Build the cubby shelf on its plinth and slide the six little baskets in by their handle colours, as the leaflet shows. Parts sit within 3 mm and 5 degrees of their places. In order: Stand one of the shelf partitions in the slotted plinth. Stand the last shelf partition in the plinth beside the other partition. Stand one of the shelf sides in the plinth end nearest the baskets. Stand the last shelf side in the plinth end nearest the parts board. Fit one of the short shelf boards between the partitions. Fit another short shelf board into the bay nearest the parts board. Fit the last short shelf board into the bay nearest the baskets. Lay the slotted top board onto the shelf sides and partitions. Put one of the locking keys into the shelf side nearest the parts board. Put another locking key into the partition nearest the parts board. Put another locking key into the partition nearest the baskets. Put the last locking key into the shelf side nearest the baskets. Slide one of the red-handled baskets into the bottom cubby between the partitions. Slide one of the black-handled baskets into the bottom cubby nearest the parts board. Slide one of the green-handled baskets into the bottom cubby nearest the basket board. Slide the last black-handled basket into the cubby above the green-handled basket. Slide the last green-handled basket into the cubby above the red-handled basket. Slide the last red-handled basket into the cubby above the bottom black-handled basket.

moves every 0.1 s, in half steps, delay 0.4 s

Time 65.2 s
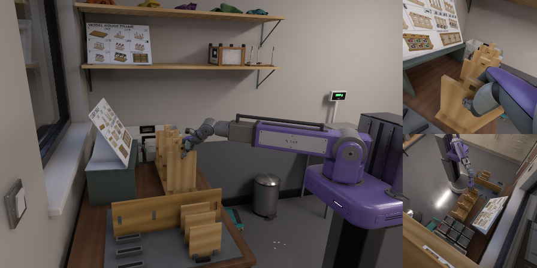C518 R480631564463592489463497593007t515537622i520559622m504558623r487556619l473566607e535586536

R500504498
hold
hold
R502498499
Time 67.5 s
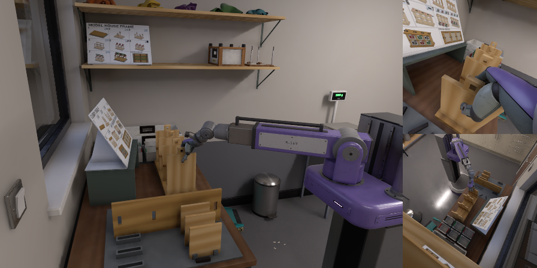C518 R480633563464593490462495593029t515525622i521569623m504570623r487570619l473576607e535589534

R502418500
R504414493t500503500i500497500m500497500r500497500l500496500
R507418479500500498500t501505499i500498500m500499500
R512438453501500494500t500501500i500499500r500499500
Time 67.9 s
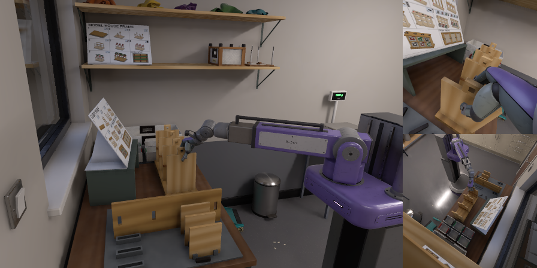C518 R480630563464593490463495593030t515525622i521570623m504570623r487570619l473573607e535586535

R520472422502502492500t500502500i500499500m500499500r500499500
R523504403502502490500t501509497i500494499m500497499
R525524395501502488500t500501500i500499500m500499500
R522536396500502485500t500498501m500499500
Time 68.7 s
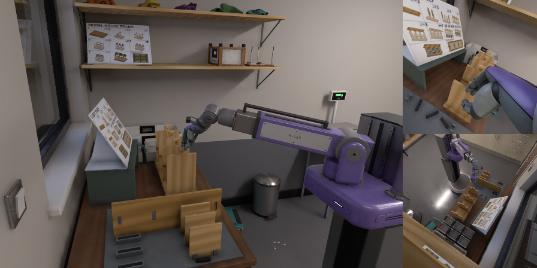C518 R485612543471595492464496593018t516533620i521564622m504567622r487567619l473569607e537570517

R520542398500504485500
R519540400500504485500
R521540400502502486500
R521540400502502486500
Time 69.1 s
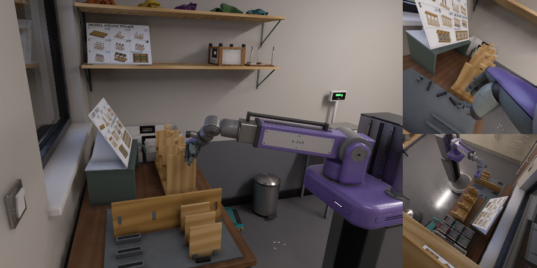C518 R490621523479598494465498594023t515529622i521566623m504567623r487567619l473569607e538576499

R522540398501504488500
R519542400503504488500
R519542402503504488500
R518542412502502490500
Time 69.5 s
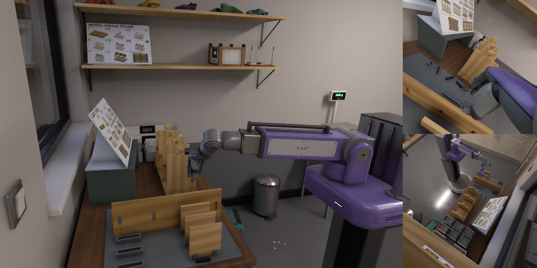C518 R494630502488599496468500595023t515529622i521566623m504567623r487568619l473569607e538582482

R514538436500502492500
R509532463
R503516486
hold
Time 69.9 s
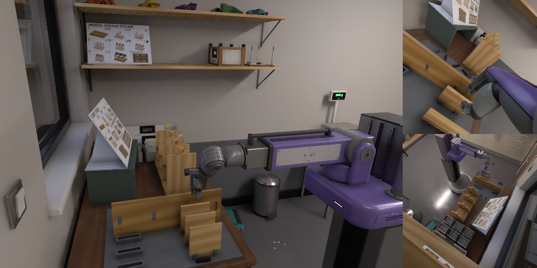C518 R499639481496600499470499596023t515529622i521566623m504567623r487568619l473569607e537588463

hold
hold
hold
hold
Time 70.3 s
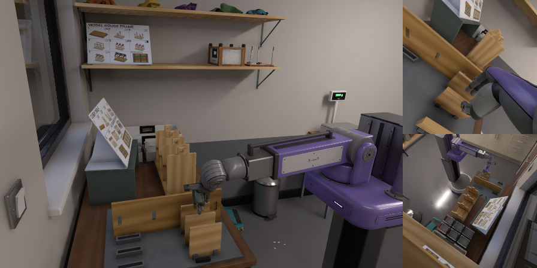C518 R501645472500600500471500596023t515529622i521566623m504567623r487568619l473569607e537593455

R499498504
hold
hold
R501500502
hold
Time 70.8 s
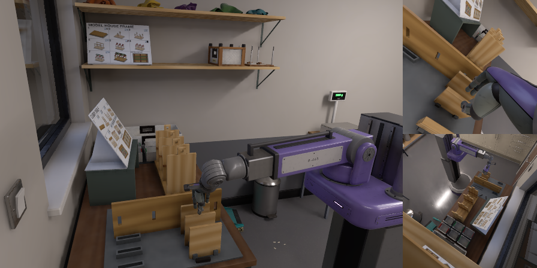C518 R501645472500600500471500596023t515529622i521566623m504567623r487568619l473569607e537593455

R501502502
R502522500
R502550500
R501570502
R501580502t500502500i500499500m500499500r500498500l500498500
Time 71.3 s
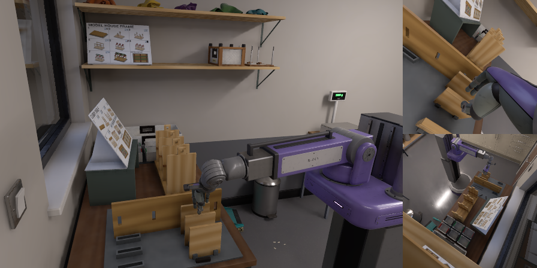C518 R501645472500600500471500596023t515529622i521566623m504567623r487568619l473569607e537593455

R501572502t500505500i500496500m500496500r500495500l500494500
R502556500t500505500i500495500m500496500r500495500
R502532500500500500500t500505500i501495499m500496500r500495500l500496500
Rt500505500i501495499m500496500r500495500l500497500
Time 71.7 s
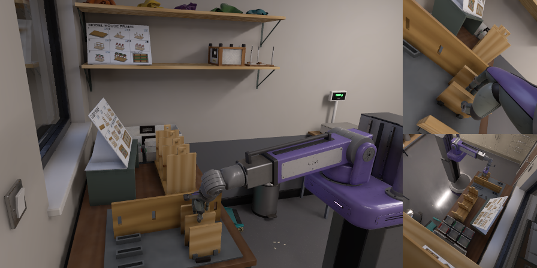C518 R501656472500600500471500596023t515529622i521566623m504567623r487568619l473569607e537601455

Rm500496500r500495500l500497500
R500498502t500504500i500499500m500496500r500495500
Rt500499500i499505501m500496500r500495500l500498500
Rm500495500r500499500l500498500
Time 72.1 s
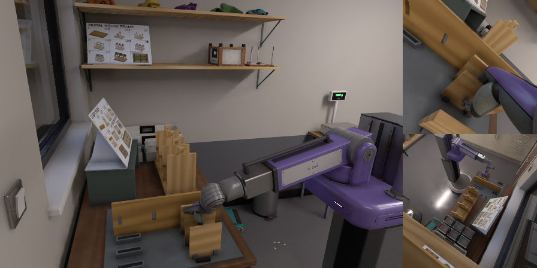C518 R501667472500600500471500596012t515534622i521561622m504562623r487562619l472563607e536611455

Rt500508497i499500500m500499499r501498499l500497500
Rt501516494i500494499m500500499l500498500
Rt502521491i500490498m500498498r501497499
Rt502518493m501495498
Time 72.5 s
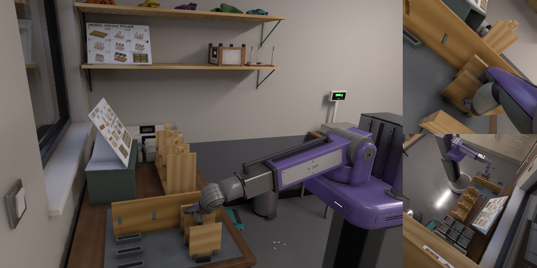C518 R501667472500600500471500596010t515535623i521562623m504558623r487557620l472560607e536611455

Rm501493497r500495498l501501500
hold
Rl500501500
hold
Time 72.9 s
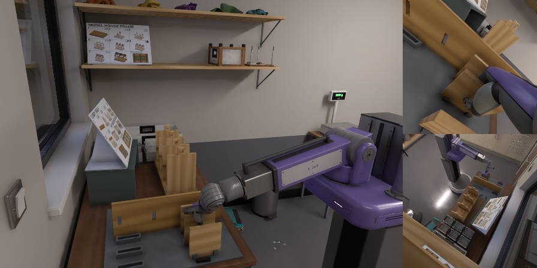C518 R501667472500600500471500596005t515538622i521559622m504559623r488558620l472558608e536611455

hold
R501476502
R501454502
R501434504
R502424507498502501500
R507410520491506502500
R510400535483510502500i500492498r500499500l500501500
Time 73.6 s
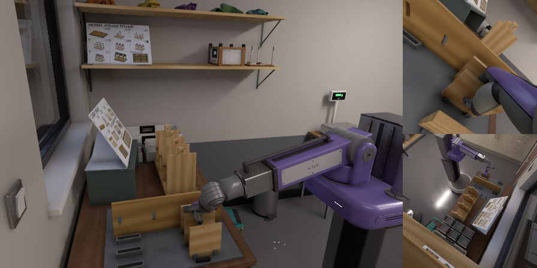C518 R501664472500600500471500596005t515538622i521559622m504558623r487558620l472559608e536610455

R513400555477512502500
R516406568472516505500
R517416581469518507500
R516424591469518507500r501497499l500501500
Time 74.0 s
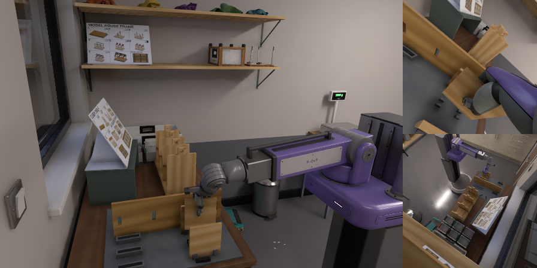C518 R502648475499600496474504596005t516539622i521560622m504558622r487555619l472559608e537597458

R514436599471520507500
R514444605471520509500
R513454609472518511500
R512464613474518512500
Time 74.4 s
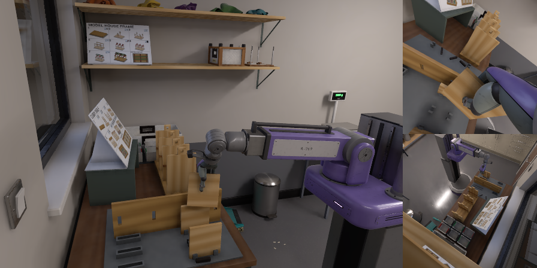C518 R504629488494597476484523596005t516539622i521559622m504558622r487556619l472560608e540578475

R514470615476520512500
R516476616476520514500
R516482614477520517500
R518486616479520519500
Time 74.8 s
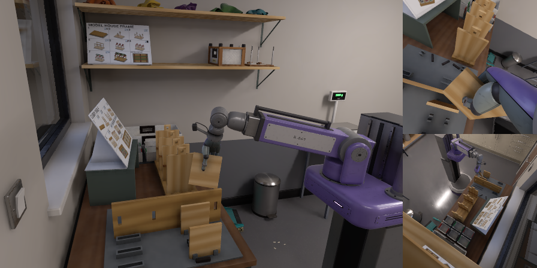C518 R506618509484589458494542591005t517539622i521560622m504558622r488555619l472561608e544568499

R520492615479520519500
R520496615480518522500
R521500613480520522500t499516493r500498499l500501500
R520502615481520524500
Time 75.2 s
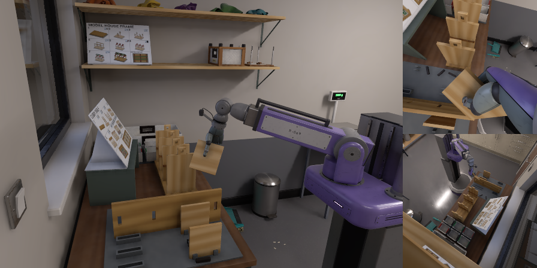C518 R509613532468578446501557582005t517539622i521560622m504558622r488555619l472561608e550565524

R520510615481520524500
R519514612481520524500
R517522610481522524500
R515526611483522525500
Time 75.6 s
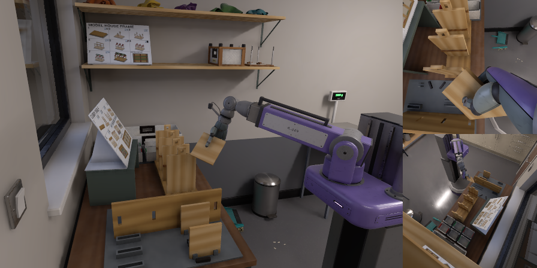C518 R512612556449563441502570572005t516539622i521560622m504558622r488555619l472562608e559567547

R512534608483522525500
R508540607485524525500
R501550599485524525500
R496556596486522523500
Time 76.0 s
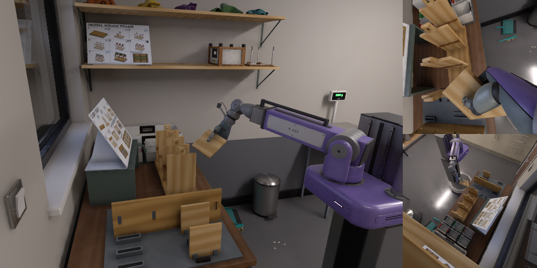C518 R514615579432544442498579561005t516539622i521560622m504558622r488556619l472562608e568574568

R491564593486522523500
R488568588486522523500
R481574582486524523500
R475574574489522520500
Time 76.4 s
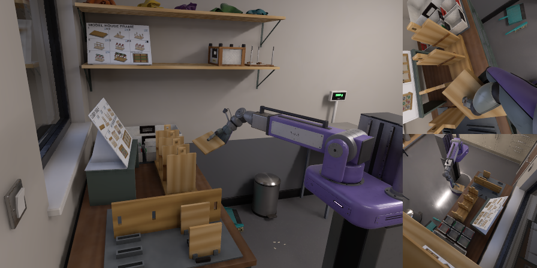C518 R514624601417524450492585552005t516539622i521560622m504558622r488556619l472562608e574587586

R471562557492518516500
R472544536493512511500
R481522516497508505500
R491508502r500499500l500501500
